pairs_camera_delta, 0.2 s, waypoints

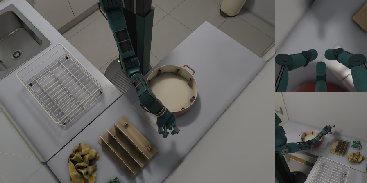R 167 205 1007, 28 65 71, -76 -29 57, 16, tips 0 -16 153, 14 8 152, -14 8 152. Base. Camera 1115, -1 -39 -92

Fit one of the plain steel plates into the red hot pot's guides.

position x=+8 y=+25 z=+28 rotation rx=+3.4 ry=+5.4 rz=+3.1 grip=+1 thumb thumb_x=+0 thumb_y=+0 thumb_z=+0 index index_x=+0 index_y=+0 index_z=+0 middle middle_x=+0 middle_y=+0 middle_z=+0 | base forward=+0 left=+0 turn_left=+0.0
